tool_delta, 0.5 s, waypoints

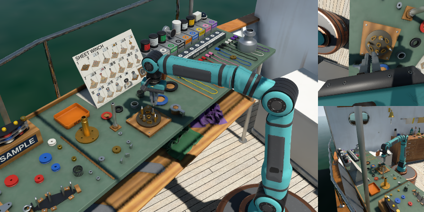R -27 1016 1252, 0 100 -1, -95 0 30, 7. Base. Camera 1168, 0 64 77, 100 0 0

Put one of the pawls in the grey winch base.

R479495562500499484499
